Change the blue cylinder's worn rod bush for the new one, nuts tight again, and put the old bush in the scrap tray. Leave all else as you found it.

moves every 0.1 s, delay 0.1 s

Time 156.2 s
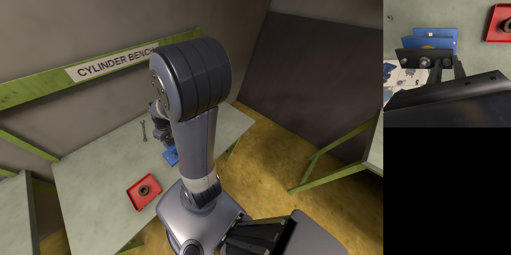C551 R468644343500600500458500409026e499525294

R501500500500448500474
R501500500500468500500
R500500500500489500500
R500500500
R500500500500504500500
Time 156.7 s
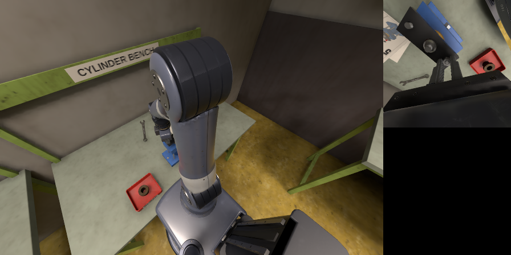C551 R468644343500600500527500404017e499525294

R500500500500524500500
R500500500500544500500
R500500500500553500500
R500500500500556500500
R500500500500556500500
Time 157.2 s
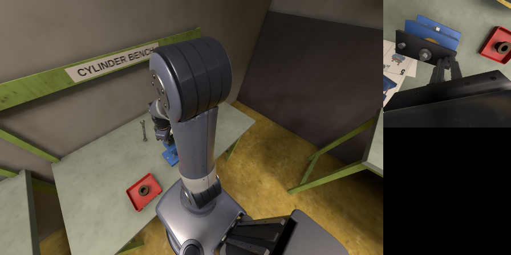C551 R468644343500600500473500404016e499525294

R500500500500555501500
R500500500500555501500
R500500500500556500500
R500500500500556500500
R500500500500555500500
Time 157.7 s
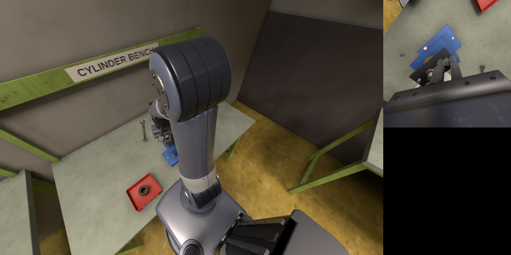C551 R468644343500600500403500475016e499525294

R500500500500555500500
R500500500501556500500
R500500500501556500500
R500500500500555500500
R500500500500555500500
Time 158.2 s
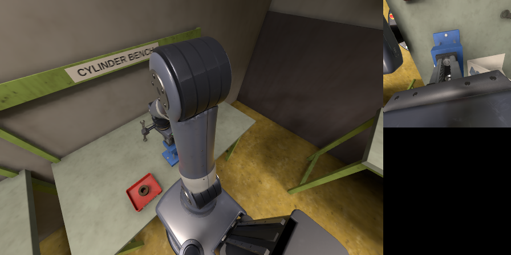C551 R468644343500600500431500572016e499525294

R500500500500556500500
R500500500501555500500
R500500500501555500500
R500500500501550500500
R500500500501543500500
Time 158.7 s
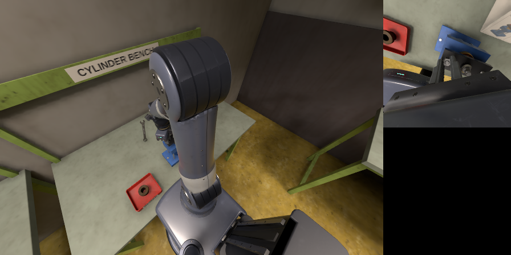C551 R468644343500600500526500596016e498525294

R500500500501529500500
R500500500500515500500
R500500500500506500500
hold
hold
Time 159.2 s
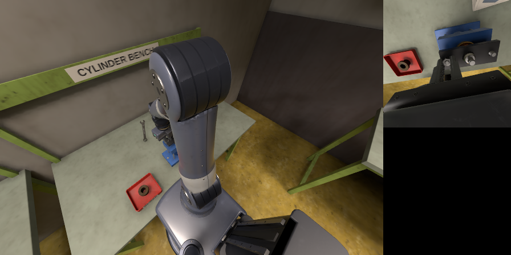C551 R468644343500600500567500574016e498525294

R500500500500500500512
hold
hold
hold
hold
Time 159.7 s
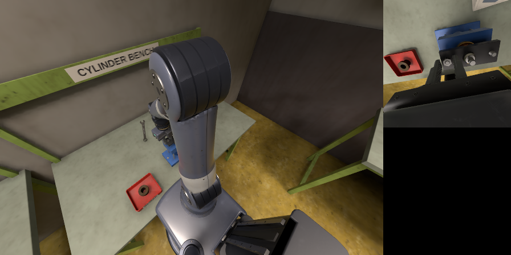C551 R468644343500600500567500574028e499525294

hold
R505489498500494500500
R513480496500486500500
R530484494500474501503
R545495493500463500500
R551506497500458500500
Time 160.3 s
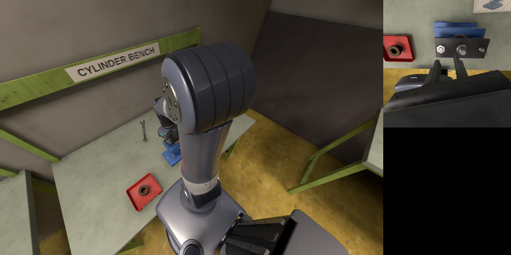C551 R477639341499600500543500590031e504524287

R552514502500456500500
R551521508500455499500
R549526514500455499500
R546531519500454499500
R543535524501452499500
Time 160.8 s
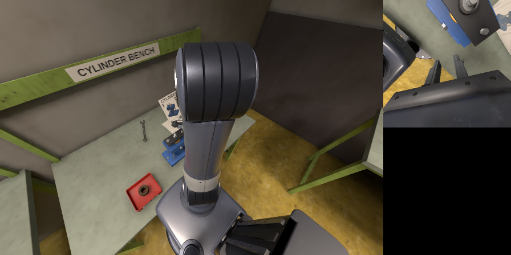C551 R503649345499600500463500593031e506524290

R538538526501451499500
R533540527500453499500
R526539526500458499500
R520536523501463499500
R515534519501467499500
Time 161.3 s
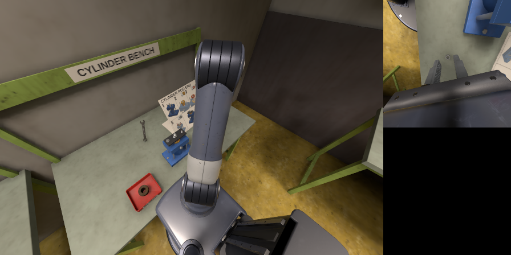C551 R521669359499600500406499534031e514533320

R510529514500472499500
R506525510500477500500
R503521506501482500500
R501515502501488500500
hold
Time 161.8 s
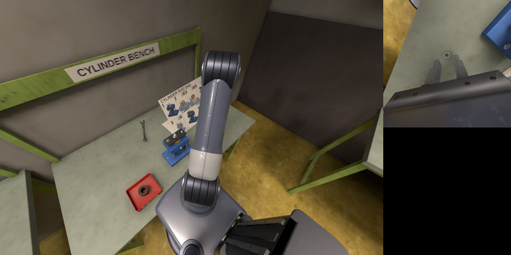C551 R525683364500600500401500490031e519544336

hold
hold
hold
R500506500
R500512500
R501514500500499500500
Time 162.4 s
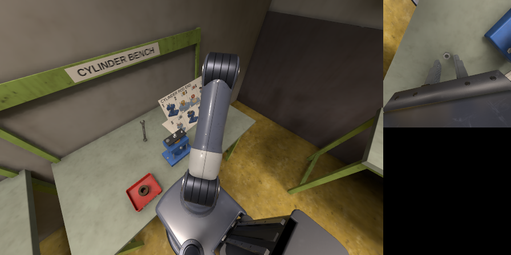C551 R525686365500600500401500487031e520546339

R501513500
R500511499
R500508500
R500506500
R500504500
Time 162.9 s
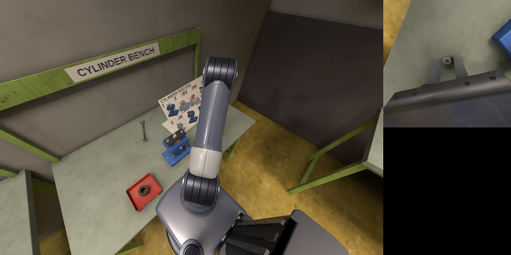C551 R525692365500600500401500486031e521551344

R500504499
R500503499
hold
R500500500
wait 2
R499500499500500500469
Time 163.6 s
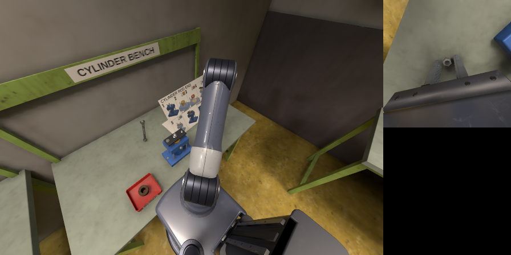C551 R525694365500600500401500486031e522553345

hold
R500500500
R500500500
hold
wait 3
R499488499500494500500
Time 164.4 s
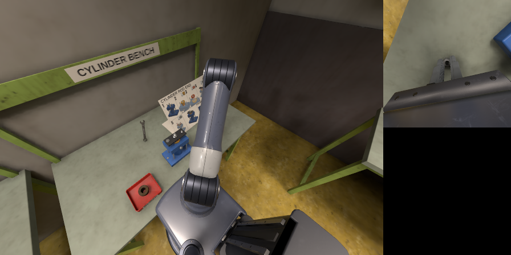C551 R525694365500600500401500486016e521553345

R496475499500485500500
R490465498500474500500
R485460498500464500500
R480455497500457500500
R476453495500453500500
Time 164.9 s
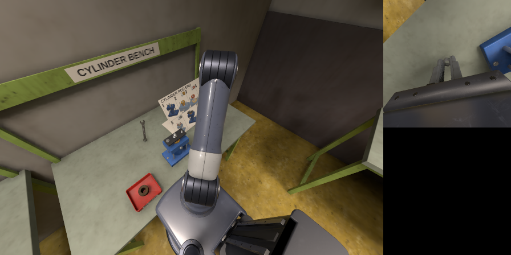C551 R521680364500600501413500451016e517542334

R473452495500451500500
R471454496499451500500
R470457496499452500500
R469459496500453500500
R470465496500458500500
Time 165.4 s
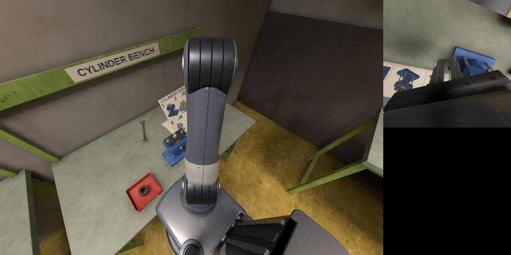C551 R507654362500600500485500401016e507529311

R471470496499462501500
R473475496499467501500
R475482496500471500500
R477490497500475500500
R480498498500480501500
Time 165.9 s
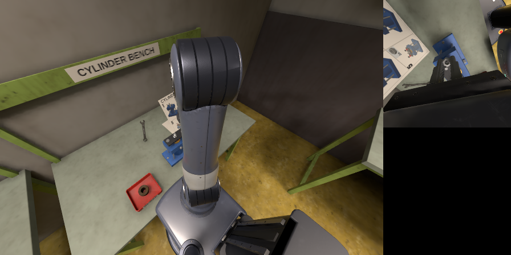C551 R491639360500600500551500414016e504525297

R488505499500486501500
R495509499500492500500
R499507499500496500500
hold
R501500500
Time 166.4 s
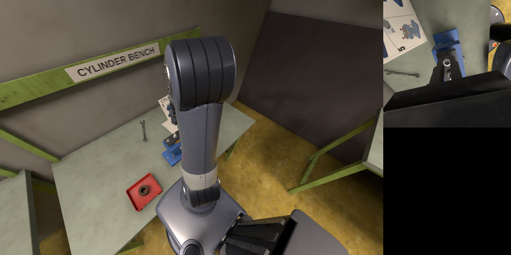C551 R485641359500600500570500429016e502525299

hold
hold
R500501500
R500502501
R500503500
R501503500
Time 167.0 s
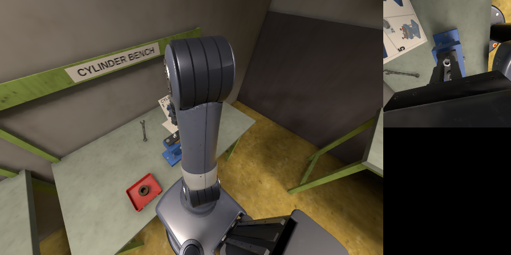C551 R485642359500600500570500429016e502526299

R501503500
R500502500
R500502500
R500502500
hold
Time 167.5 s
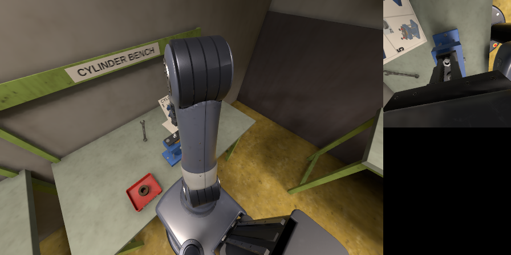C551 R485643359500600500570500429016e502526301

hold
R500500500500523500500
R500500500500546500500
R500500500500555500500
R500500500500555500500
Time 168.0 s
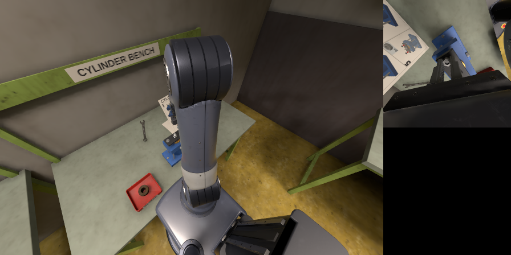C551 R485643359500600500542500409016e501526301

R500500500500555500500
R500500500500555500500
R500500499500555500500
R500500499501555500500
R500500499500555500500
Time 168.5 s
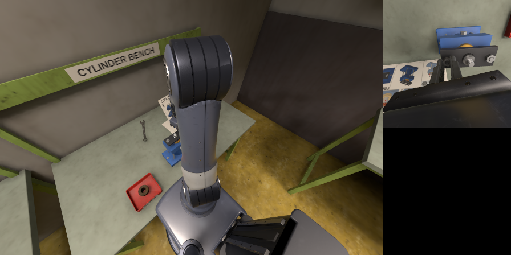C551 R485643359500600500435500424016e501526301

R500500499500556500500
R500500499500556500500
R500500499500555500500
R500500499500555500500
R500500499500555500500
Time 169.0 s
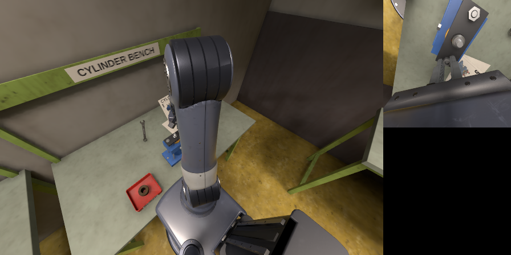C551 R485643359500600500402500518016e501526301

R500500499500555500500
R500500499500555500500
R500500499500556500500
R500500499500556500500
R500500500500556500500
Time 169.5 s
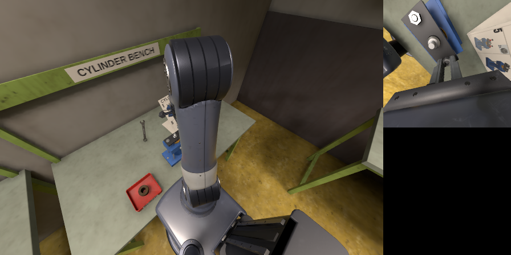C551 R485643359500600500467500594016e501526301

R500500500500555500500
R500500500500555500500
R500500500500555500500
R500500500501550500500
R500500500501543500500
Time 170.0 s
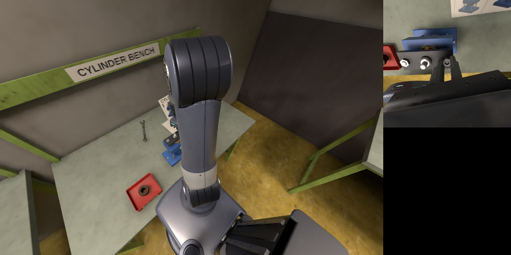C551 R485644359500600500564500577016e501526301

R500500500500529500500
R500500500500516500510
hold
R500500500500501500500
hold
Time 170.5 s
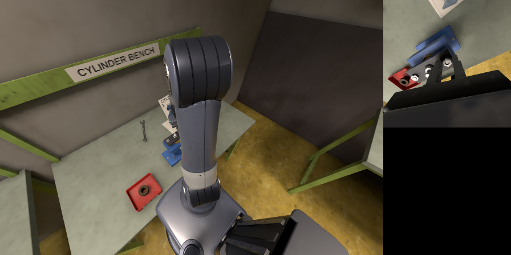C551 R485644359500600500588500548026e501526301

R500500500500496500500
R500500499500476500500
R501499499500454500500
R501499500500444500500
R500499500500442500500
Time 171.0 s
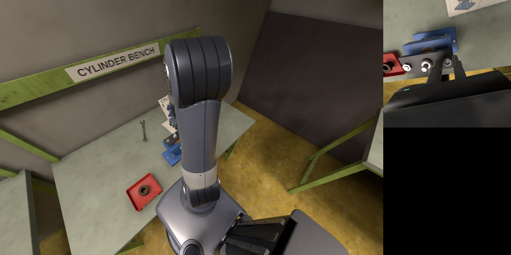C551 R485644359500600500557500582026e501526301

R500499500500442500500
R500499500500442500500
R501499500500442500500
R501499500500442500500
R500500500500442500500
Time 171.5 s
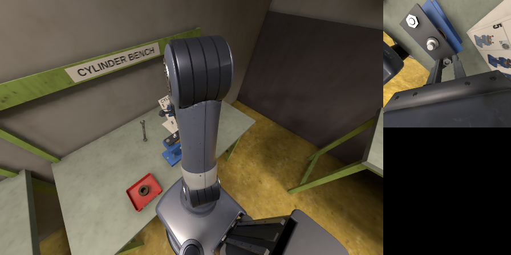C551 R485643359500600500463500593026e502526301

R500500500500443500500
R500500499499442500500
R501499499499442500500
R500499500500442500500
R500500500500442500500
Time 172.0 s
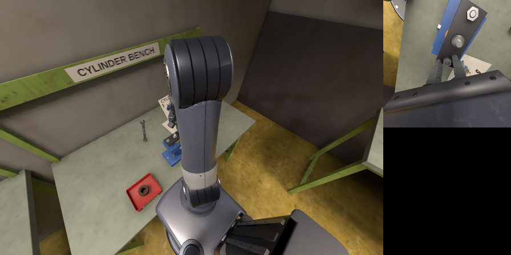C551 R486643359500600500400500500026e502526301

R500500500500442500500
R501500500500442500500
R501500500500443500500
R500500500500443500500
R500500500500442500500
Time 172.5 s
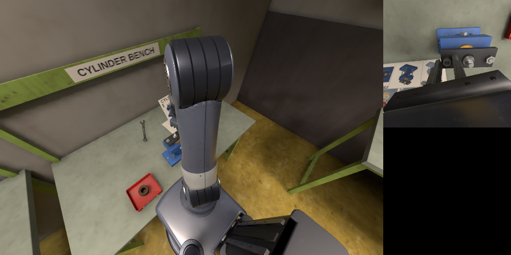C551 R486643359500600500454500411026e502526301

R500499500500442500500
R500499500500442500500
R500500500500442500500
R501500500500443500500
R501500500500446500474
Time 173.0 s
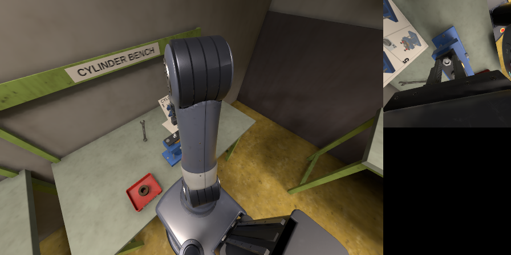C551 R485643359500600500558500418026e502526301

R500500500500467500500
R500500500500488500500
hold
hold
hold
R500500499500524500500
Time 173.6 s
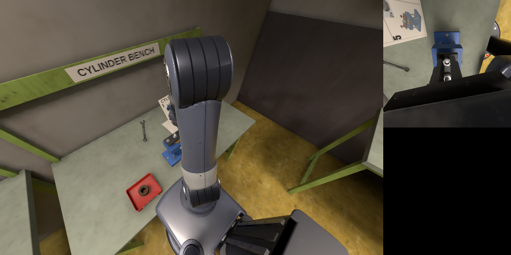C551 R485643359500600500585500448016e502526301

R500500499500549500500
R500500499500558500500
R500500499500558500500
R500500499500558500500
R500500499500558500500
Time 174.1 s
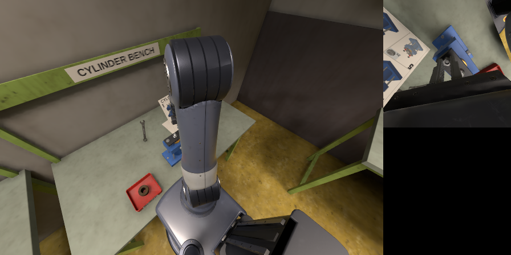C551 R485643359500600500522500402016e502526301

R500500499500558500500
R500500499500558500500
R500500500500559500500
R500500500500558500500
R500500500500559500500
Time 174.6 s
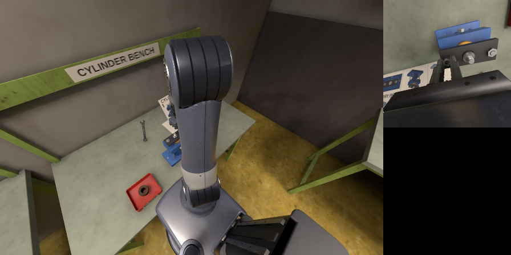C551 R485643359500600500431500428016e501526301

R500500500500558500500
R500500500500559500500
R500500500500559500500
R500500499500558500500
R500500499501559500500
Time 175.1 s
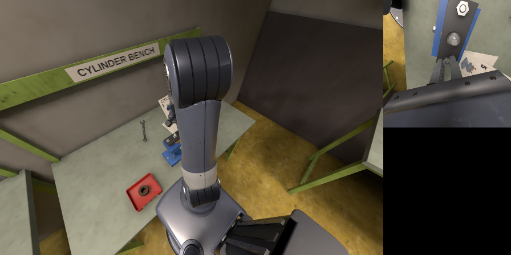C551 R485643359500600500408500539016e501526301

R500500499500559500500
R500500499500558500500
R500500499500558500500
R500500499500558500500
R500500499500559500500
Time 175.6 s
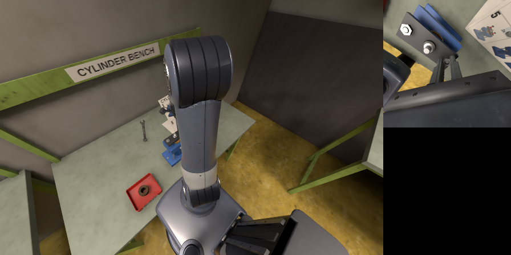C551 R485643359500600500493500600016e501526301

R500500499500557500500
R500500499501551500500
R500500499501543500500
R500500499500529500500
R500500499500515500510
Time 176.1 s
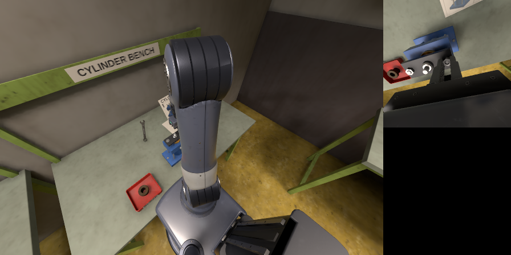C551 R485643359500600500580500560016e501526301

R500500499500506500500
hold
hold
R501499500500496500500
R501499500500476500500
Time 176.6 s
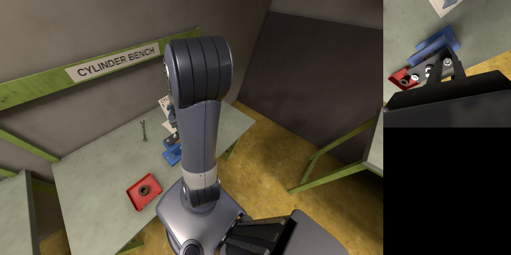C551 R485644359500600500588500548026e501526301

R500500500500454500500
R500500500500444500500
R500500500500443500500
R500500500500442500500
R500500500500442500500
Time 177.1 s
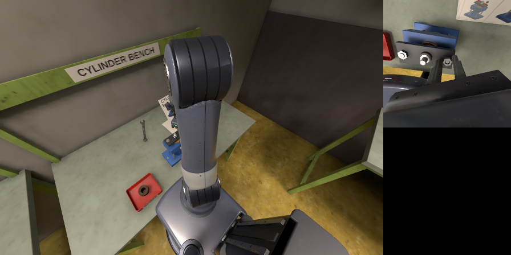C551 R485643359500600500528500596026e502526301

R501499500500443500500
R501499500500442500500
R500500500500441500500
R500500500500443500500
R500500500500443500500
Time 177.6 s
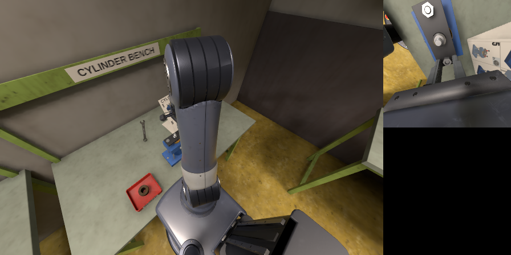C551 R485643359500600501427499569026e502526301

R501500500500442500500
R501500500500442500500
R500500500500442499500
R500499500500442499500
R500499499500442500500
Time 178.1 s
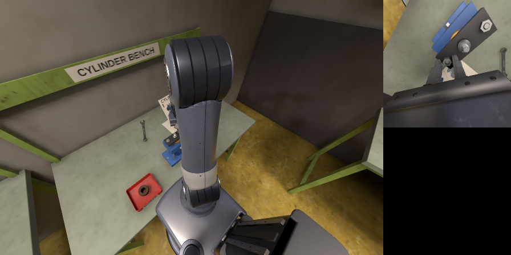C551 R485644359500600501405500468026e502526301

R500500500500442500500
R500500500500442500500
R500500500500442500500
R501500500500441500500
R501500500500442500500
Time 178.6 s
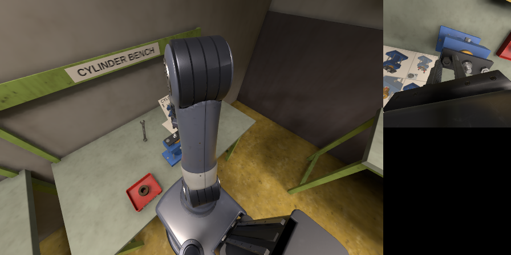C551 R485643359500600500486500401026e502526301

R500499500500443500500
R500499500500443500500
R500500500500447500474
R501500500500466500500
R501500500501488500500
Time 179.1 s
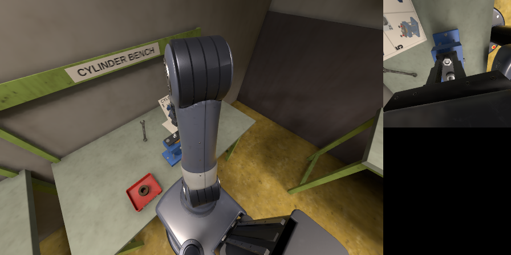C551 R485643359500600500580500439023e502526301

hold
hold
hold
R500500500500525500500
R500500500500549500500
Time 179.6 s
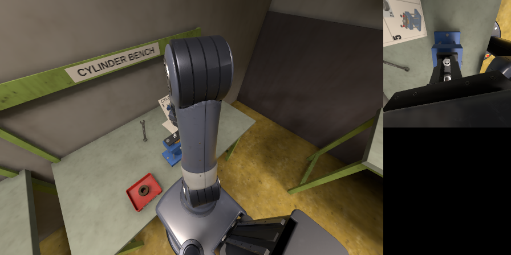C551 R485643359500600500586501448016e502526301

R500500500500558500500
R500500500500558500500
R500500499500558500500
R500500499500558500500
R501500499500559500500
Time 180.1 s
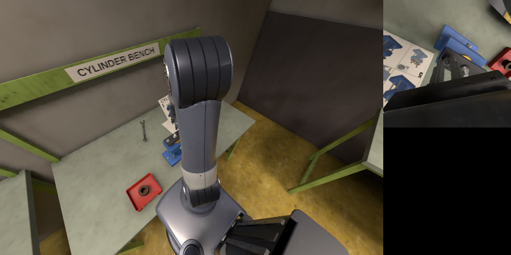C551 R485644359500600500490500400016e501526301

R501500499500559500500
R500500499500559500500
R500500499500558500500
R500500499500559500500
R500500499500559500500
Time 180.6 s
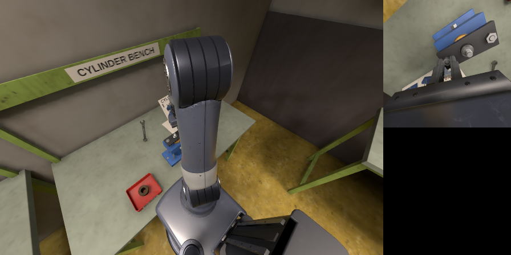C551 R485644359500600500407500464016e501526301

R500500499500559501500
R500500499500559501500
R500500499500559500500
R500500499500559500500
R500500499500559500500
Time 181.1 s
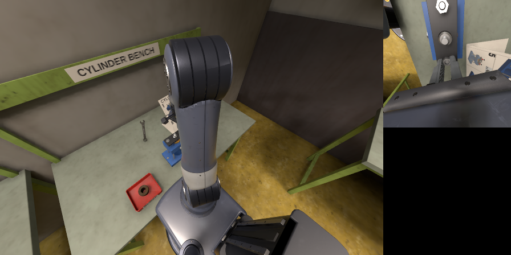C551 R485644359500600500426500567016e501526301

R500500499500558500500
R500500499500558500500
R500500499500558500500
R500500499500558500500
R500500499500557500500
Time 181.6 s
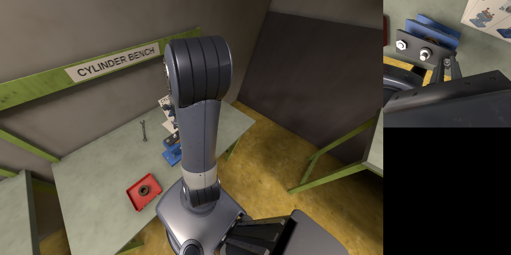C551 R485644359500600500526500597016e501526301

R500500499500553500500
R500500500500543500500
R500500500500529500500
R500500500501516500510
hold
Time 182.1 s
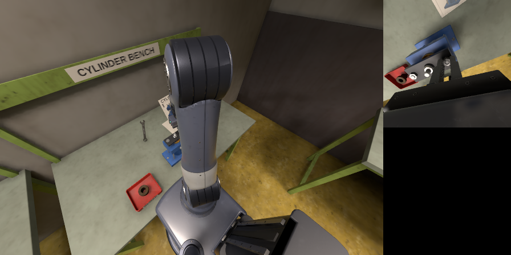C551 R485644359500600500585500553016e501526301

R500500499500501500500
hold
R500499500500496500500
R500499500500476500500
R501500500500454500500
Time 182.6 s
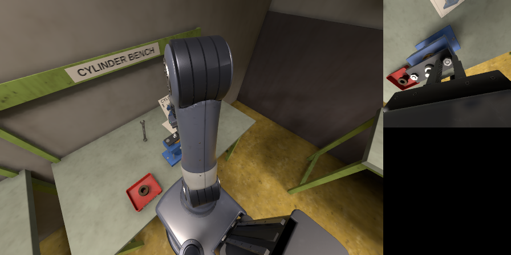C551 R485644359500600500584500554026e501526301

R501500500500444500500
R500500500500442500500
R500499500500442500500
R500500500500442500500
R501500500500443500500
